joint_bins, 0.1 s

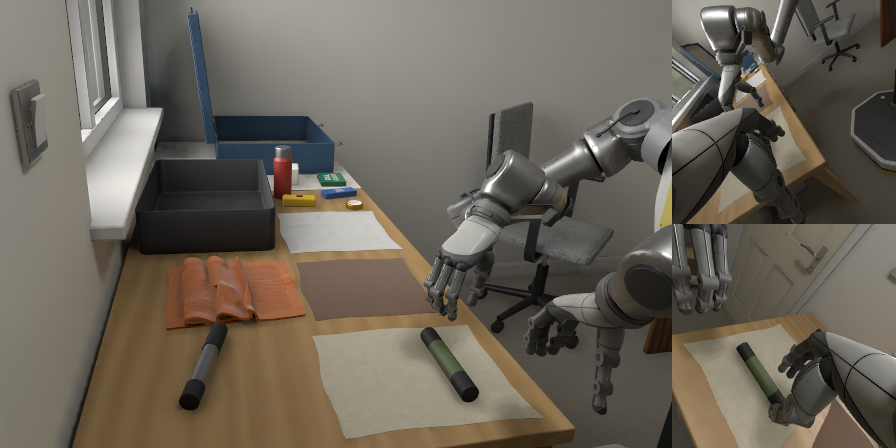R joints 44 30 -47 128 30 -97 51, 563 -38 99, 1 0 -100, 91 41 1, 49, tips 13 18 134, 25 84 136, 6 83 135, -11 84 131. L joints 33 44 -14 126 89 -96 -26, 509 185 116, 0 0 -100, 2 100 0, 104, tips 9 10 133, 25 -112 135, 6 -113 135, -11 -113 131. Torso joints 640. Base. Camera 990 695 551, -25 -90 -36, -97 24 5

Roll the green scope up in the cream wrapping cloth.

127 133 131 131 138 133 118 121 128 128 128 128 128 128 128 128 128 128 128 128 128 127 127 128 127 128 129 255 128 128 128 128 128 128 128 128 128 128 128 128 128 128 128 128
